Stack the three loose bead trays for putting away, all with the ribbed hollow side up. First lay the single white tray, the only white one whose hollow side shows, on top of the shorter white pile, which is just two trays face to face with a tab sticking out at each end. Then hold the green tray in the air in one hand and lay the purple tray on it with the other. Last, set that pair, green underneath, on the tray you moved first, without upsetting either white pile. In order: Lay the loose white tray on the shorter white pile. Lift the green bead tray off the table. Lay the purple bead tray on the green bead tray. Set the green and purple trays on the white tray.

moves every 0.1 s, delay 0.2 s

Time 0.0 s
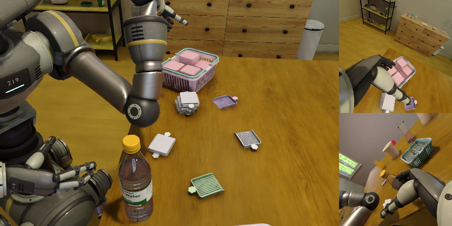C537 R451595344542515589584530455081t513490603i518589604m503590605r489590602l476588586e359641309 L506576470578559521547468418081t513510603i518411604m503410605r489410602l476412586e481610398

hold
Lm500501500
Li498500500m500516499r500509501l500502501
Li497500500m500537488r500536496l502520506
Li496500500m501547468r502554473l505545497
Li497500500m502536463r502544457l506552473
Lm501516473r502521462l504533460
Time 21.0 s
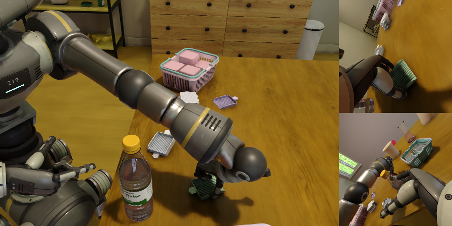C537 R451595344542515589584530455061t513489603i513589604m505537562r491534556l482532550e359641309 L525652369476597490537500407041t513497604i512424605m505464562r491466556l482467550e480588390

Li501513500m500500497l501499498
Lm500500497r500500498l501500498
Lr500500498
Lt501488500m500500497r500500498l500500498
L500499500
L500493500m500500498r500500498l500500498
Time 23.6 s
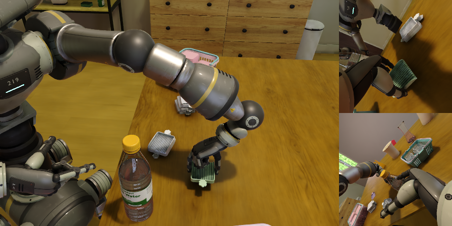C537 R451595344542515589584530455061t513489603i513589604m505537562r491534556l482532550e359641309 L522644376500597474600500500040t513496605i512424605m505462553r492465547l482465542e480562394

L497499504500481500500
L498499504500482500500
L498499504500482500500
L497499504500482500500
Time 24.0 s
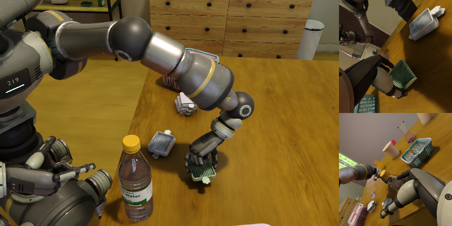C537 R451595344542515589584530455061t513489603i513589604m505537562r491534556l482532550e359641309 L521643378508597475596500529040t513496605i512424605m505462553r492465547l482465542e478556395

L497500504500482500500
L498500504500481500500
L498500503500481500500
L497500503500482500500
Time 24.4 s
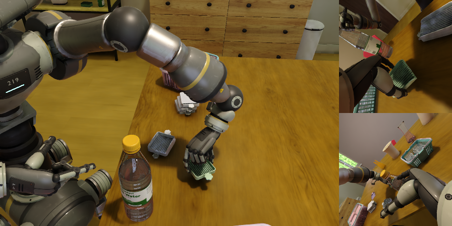C537 R451595344542515589584530455061t513489603i513589604m505537562r491534556l482532550e359641309 L520643379514597478586500552040t513496605i512424605m505462553r492465547l482465542e476551395

L497500504500482500500
L498500504500481500500
L498500504500481500500
L497501503500482500500
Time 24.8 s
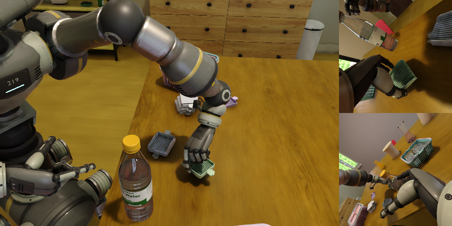C537 R451595344542515589584530455061t513489603i513589604m505537562r491534556l482532550e359641309 L520643381519597483567500574040t513496605i512424605m505462553r492465547l482465542e474547395

L497501503500482500500
L498501504500481500500e491496494
L498502504500481500500e490498492
L498502503500482500500e490498492
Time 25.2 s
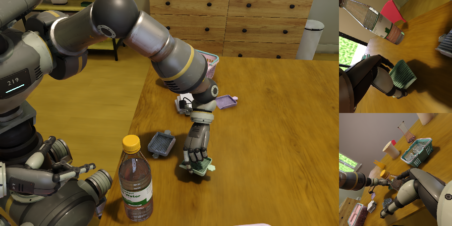C537 R451595344542515589584530455061t513489603i513589604m505537562r491534556l482532550e359641309 L519643383523597489543500590040t513496605i512424605m505462553r492465547l482465542e470544393

L499502503500482500500
L499502502500481500500e489499491
L498502502500482499500
L497505504500484499500e490503490
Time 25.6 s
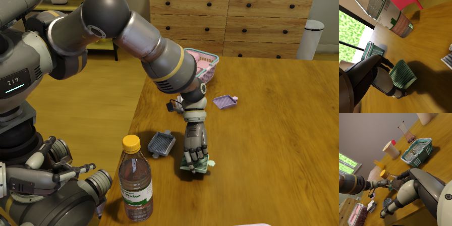C537 R451596344542515589584530455061t513489603i513589604m505537562r491534556l482532550e359641309 L518644384525597496516500599040t513496605i512424605m505462553r492465547l482465542e466543390

L498507505500486500500e492506490
L499506503500490500500e495507492
L499504501500494500500
hold
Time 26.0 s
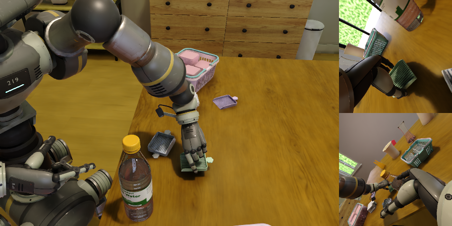C537 R451595344542515589584530455061t513489603i513589604m505537562r491534556l482532550e359641309 L517646386526596502493500600040t513496605i512424605m505462553r492465547l482465542e462545386

L500500501500499500500
L500500500
hold
hold
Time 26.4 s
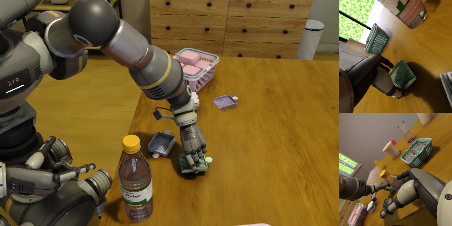C537 R451595344542515589584530455061t513489603i513589604m505537562r491534556l482532550e359641309 L517647387526596503488500599040t513496605i512424605m505462553r492465547l482465542e462545386

hold
L500504501
L500508501501500500500
L500510501
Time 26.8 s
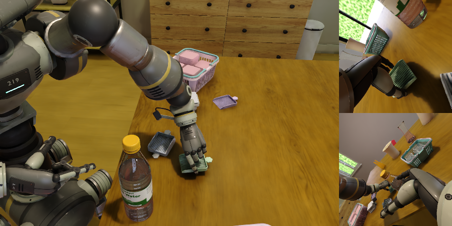C537 R451595344542515589584530455061t513489603i513589604m505537562r491534556l482532550e359641309 L517648386526596503488500599040t513496605i512424605m505462553r492465547l482465542e462546385

L500508501500500499500
L500506501
L500505500
L500503500
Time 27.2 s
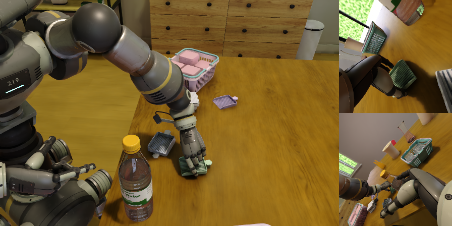C537 R451595344542515589584530455061t513489603i513589604m505537562r491534556l482532550e359641309 L517652387527596503488500599040t513496605i512424605m505462553r492465547l482465542e463549385

hold
hold
Lt501491500i500510501r500499500
Lt500497500i500503500r500499500
Lt500501500i500499500r500501500
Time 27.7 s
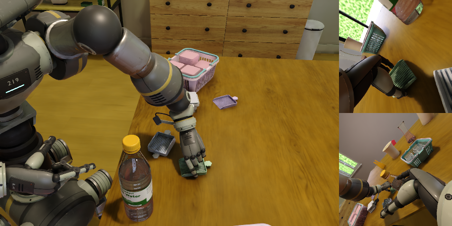C537 R451595344542515589584530455061t513489603i513589604m505537562r491534556l482532550e359641309 L517652387527596504488500599040t513496605i512424605m505462553r492464547l482465542e464549385

Lr500501500
Lt500501500i500499500
Lt500501500
Lt500503500i500497500
Lt500507500i500494500m500501503r500500502l500501502
Lm500500505r500501503l500502504
Lm500500505l500501503
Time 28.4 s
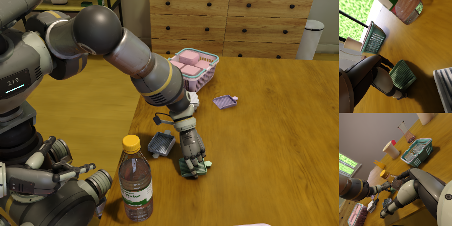C537 R451595344542515589584530455061t513489603i513589604m505537562r491534556l482532550e359641309 L517652387527596503488500599046t512500605i512420605m505462553r492465547l482465542e464549385

R500499501t500502500i500499500 L500499500m500500505r500501505l501501505
R501494505499501501500t500505501i500496501 L500494500m500501504
R502487511498502501500i500496501 L501489501m500500503
R505476520496504502500 L505482509500499502500m500500502r500500502e504483514
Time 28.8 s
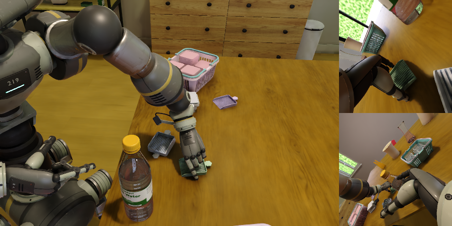C537 R451595344542515589584530455059t513491604i513588604m505537562r491534556l482532550e360640309 L517652387527596503488500599053t512505605i512416605m505463560r492466552l482467547e463549385

R509468529495505504500 L509478520500498504500l500500501e513474528
R514467538492508506500 L515479530498497506500e523472542
R518473542490510508500 L518483536498497507500e529476552
R525484542490512508500 L521487539498497509500e525488541
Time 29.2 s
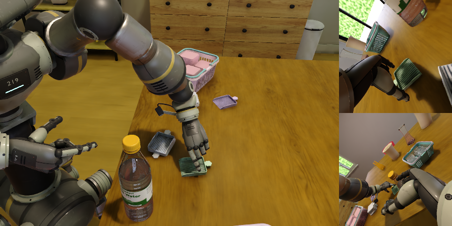C537 R455584354547523585579531448054t513494604i513585605m505537562r491534556l482532550e379629303 L520644393523597504486500599053t512505605i512416605m505463562r492466555l482467549e468539396

R530497541490512507500 L521490541497496510500e521500528
R532511536490512507500e550465517 L520492541498495510500
R534522532489512507500e535460511 L521493541498495509500
R533530526489511507500e526459507 L521494541497496509500
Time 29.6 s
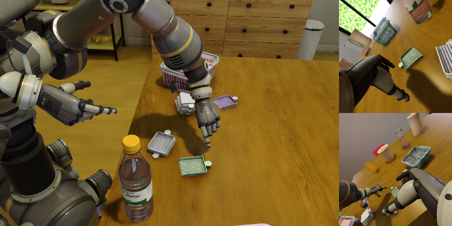C537 R466580372557541571565530430054t513494604i513585605m505537562r491534556l482532550e407611308 L528638410509600500480501598053t512505605i512416605m505463562r492466555l482467550e479537411

R532536520490511507500e523461509 L521497541497496509500
R532541515490512508500e523463513 L521499541498496509500e522524519
R530542513490511508500e524464519 L521499541498496510500e521527519
R528543510490511508500e523467524 L521500541498496510500
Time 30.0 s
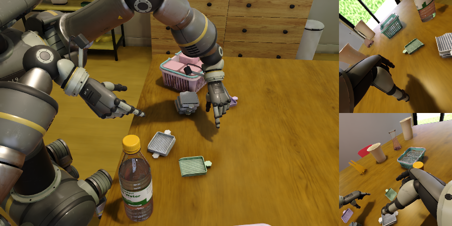C537 R481595382563558552548523415054t513494604i513585605m505537562r491534556l482532550e419593313 L537636428495600497474502596053t512505605i512416605m505463562r492466555l482467550e488544423

R527544508489511508500e523472529 L521502542497495509500
R526545506489511508500e523489534 L521505542497495509500
R525546504490512508500e522507536 L520508541498496509500
R525547503491511507500 L520510539498496508500
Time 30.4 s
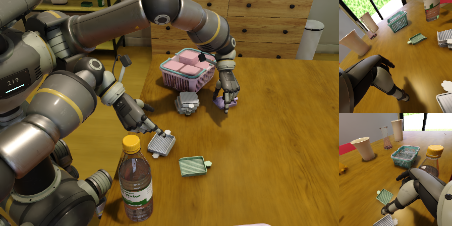C537 R494614386563572530530513406054t513494604i513585605m505537562r491534556l482532550e429583326 L546636447481598492467501594053t512505605i512416605m505463562r492466555l482467550e497555438

R523546502492509506500e515527533 L520511537498497507500
R519542500494506504500e508533525 L516512532498498504500
R516537499497503502500e502532518 L512513524499499502500
R510526498498502501500e499525511 L508510514e499528518
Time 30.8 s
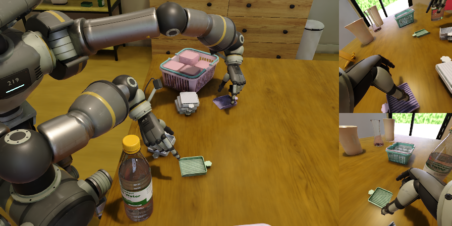C537 R505637386558581509514502401054t513494604i513585605m505537562r491534556l482532550e435593339 L554642465469594487462500592053t512505605i512416605m505463562r492466555l482467550e501573457

R505516499e499517507 L504507508500499500500e500519508
R503507499 L502504503
R501502499
hold
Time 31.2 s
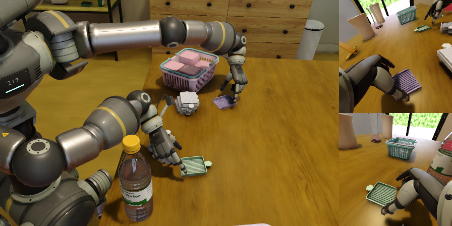C537 R509645386557582507512500401054t513494604i513585605m505537562r491534556l482532550e435601343 L556645470468594487461499592053t512505605i512416605m505463562r492466555l482467550e500581462

hold
hold
hold
R500505500 L500505500
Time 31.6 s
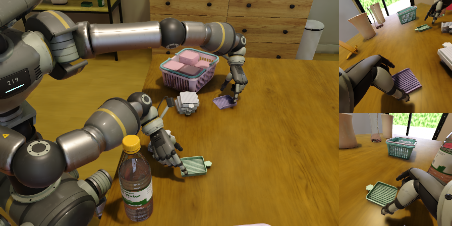C537 R509645385557582507512500401054t513494604i513585605m505537562r491534556l482532550e435601343 L557645470468594487461500592053t512505605i512416605m505463562r492466555l482467550e500581462

R500511501 L500512500
R500514501 L500514500e500513500
R500512500 L500512500e500512499
R500509500e499508502 L499508499499501499500e500509500
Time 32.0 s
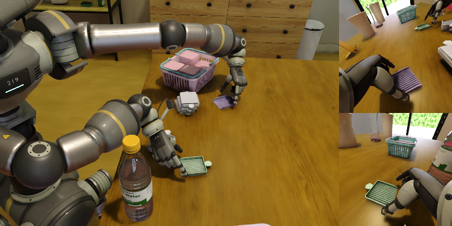C537 R509649386557582507512500401054t513494604i513585605m505537562r491534556l482532550e435603344 L557649470468594487461500592053t512505605i512416605m505463562r492466555l482467550e500585462

R500506500e498510503 L500506500
Re499506502 L500504500500500500500
R500501500
hold
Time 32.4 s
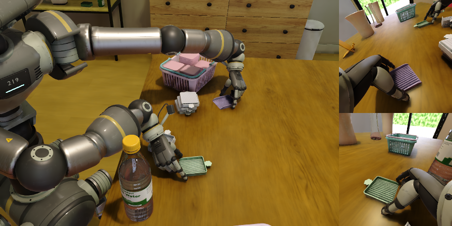C537 R509652386557582507512500401054t513494604i513585605m505537562r491534556l482532550e434606344 L557652470469594487462501592053t512505605i512416605m505463562r492466555l482467550e500588463

Rt500503500i500497500 Lt500499500i500502500
Rt500507500i500493500 Lt500495500i500506500
Rt500509500i500491500 Lt500492500i500509500
Rt500510500i500490500 Lt500490500i500510500
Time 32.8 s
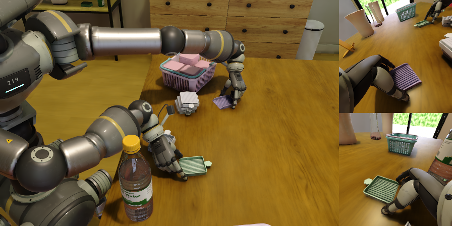C537 R509652386557582507512500401049t513497604i513581605m505537562r491534556l482532550e434606344 L556652470469594487462500592050t513503605i512419605m505463562r492466555l482467550e500588463

Rt500506500i500494500 Lt500489500i500510500
Rt500503500i500496500 Lt500499500i501502500
Rt500508501i500492501m500500499r500500499l500501499 Lt500495501i501507501m500500499l500500499
Rt500514500i500488500m500500497r500500497l501500498 Lt500490501i501512501m500500497r500500498l500500498
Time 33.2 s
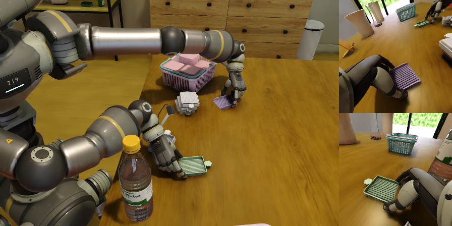C537 R509652386557582507512500401042t513502604i513576605m505537562r491534556l482532550e434606344 L556652470469594487462500592041t513498605i512425605m505463562r492466555l482467550e500588463

Ri500487500l501500498 Lt501488500l501500498
Rm500500497l501500498 Lt501487500i501511500m500500497r500500497l501500498
Rt501513500i501487500m500500497r500500498l501500498 Lm500500497l501500498
Rr500500498 Lr500500498
Rm500500497r500500498l500500498 Lt500489500m500500497r500500498l500500498
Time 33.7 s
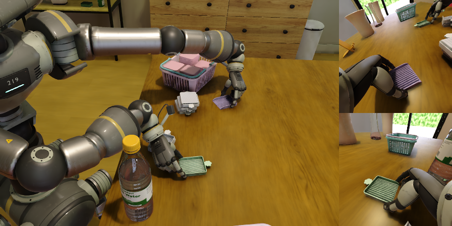C537 R509652386557582507512500401040t512503604i512575605m505537558r492534552l483533547e434606344 L556652470469594487462500592040t513497605i513426606m505463558r492466552l483467547e500588463

R500499500 L500499500
R500492500m500500498r500500498l500500498 L500492500i500512500m500500498r499500498l500500498
R500485500500499500500m500500498r500500498 L499484499m500500498r499500498
R500480501500493500500 L496471492500498500500
R500479504501486499500 L492462484500495500500
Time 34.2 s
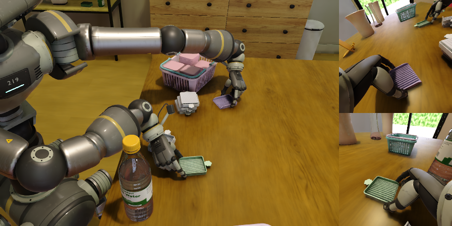C537 R509649386557582507513500401040t513503604i513575605m505537555r492533550l482533545e434604343 L556649470469594486461500592040t513498605i513426606m505463555r492467549l482467544e500585461

R500479506501483498500m500501498r500501499l500501499 L487460475501493500500m500499499r500499499l500499499
R499482509501482498500 L482463469501492500500
R500485512501482499500 L479469464501492500500
R500488515501482499500 L477476460500492500500
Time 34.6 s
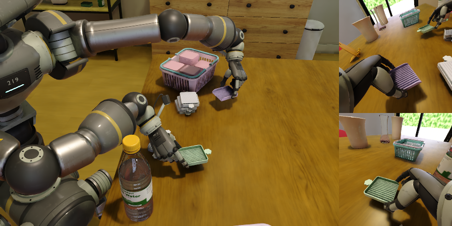C537 R509641388556581519532500405041t513503604i513575605m505538553r492534549l482533544e433598336 L552634461470594484454500589041t513498605i512426606m505463553r492466548l482467544e499563444

R500489516501482498500r500501499l500501499 L475482458500492500500
R500491517501483498500 L474487458500492500500
R500492514501486498500 L473492457500491500500
R500493512501489499500 L472496457500491500500
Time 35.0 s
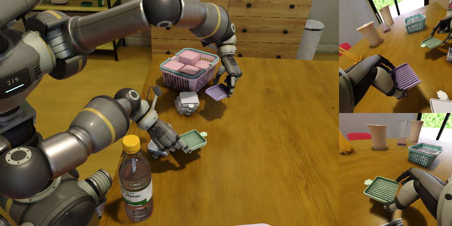C537 R508636396550579535557501418041t513503604i513575605m505538552r492535548l482534543e432595332 L542624443473595481443500582041t513498605i512426606m505462553r492466548l482466543e491548424

R500493510500492500500r499501499 L471499458501493500500
R500494508500496500500 L471501460501494500500e470480471
R500496505 L474504467500496500500e475476488
L479504475499498500500e482476502
